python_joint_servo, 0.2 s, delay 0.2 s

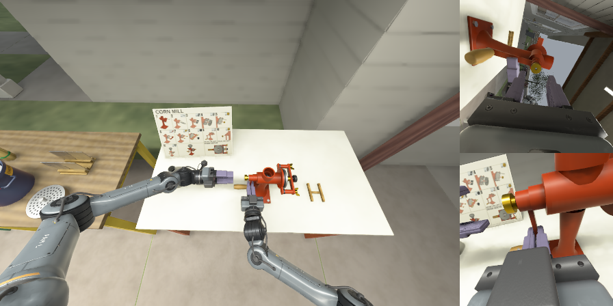R joints 19 23 -81 94 58 -25 25, 502 -23 123, 96 20 -21, 21 -98 0, 7. L joints 40 48 -78 88 0 42 -35, 491 71 190, 20 -98 0, 11 2 99, 44. Torso joints 552. Base. Camera 227 15 830, 52 12 -85, 22 -98 0
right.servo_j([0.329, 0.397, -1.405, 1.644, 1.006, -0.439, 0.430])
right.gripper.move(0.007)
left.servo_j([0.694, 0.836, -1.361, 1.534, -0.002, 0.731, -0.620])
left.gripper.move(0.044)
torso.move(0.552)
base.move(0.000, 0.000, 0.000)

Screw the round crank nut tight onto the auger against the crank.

right.servo_j([0.328, 0.390, -1.403, 1.648, 1.007, -0.449, 0.420])
right.gripper.move(0.001)
